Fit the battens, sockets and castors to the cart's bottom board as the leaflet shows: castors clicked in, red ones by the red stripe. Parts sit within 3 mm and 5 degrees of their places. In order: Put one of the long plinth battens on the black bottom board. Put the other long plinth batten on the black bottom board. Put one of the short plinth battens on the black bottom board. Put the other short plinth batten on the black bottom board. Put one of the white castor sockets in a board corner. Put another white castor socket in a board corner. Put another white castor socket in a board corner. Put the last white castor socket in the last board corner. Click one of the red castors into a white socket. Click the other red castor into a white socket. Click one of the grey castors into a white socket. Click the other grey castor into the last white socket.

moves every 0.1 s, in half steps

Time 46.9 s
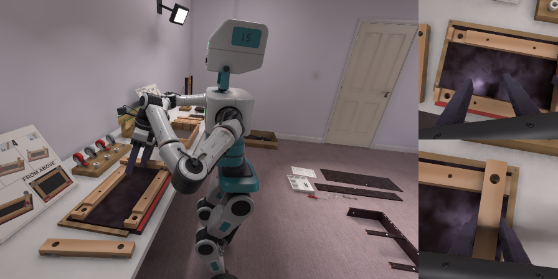C522 R426627470467594504513500599040e443564542 L428603419467594493481500598060e490574369

R501512501
R501510501
R500510500
R500510500
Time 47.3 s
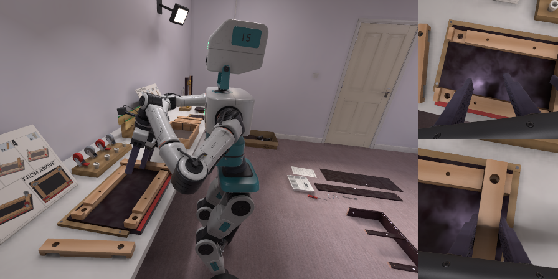C522 R426630470467594504514500599040e443565542 L428603419467594493481500598060e490574369

R500510500
R500510500
R500510500
R500510500
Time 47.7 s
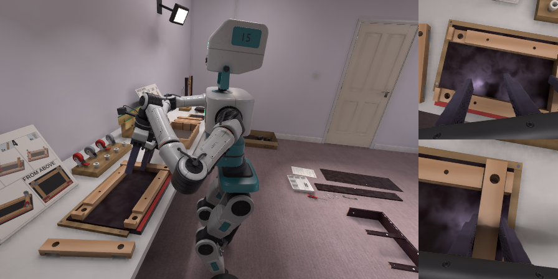C522 R426632470467594504513500599040e443567542 L428603419467594493481500598060e490574369

R500510500
R500508500
hold
hold
R500500500500500500500
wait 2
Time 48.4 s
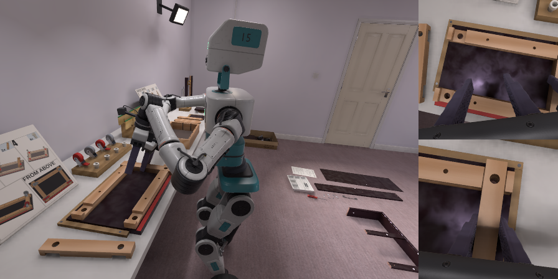C522 R425633470467594504513500599040e443567542 L428603419467594493481500598060e490574369

hold
R500500500500500500515 L497506484500502500500e519488488
L492512464e539476478
R500494500 L485520438500504500500
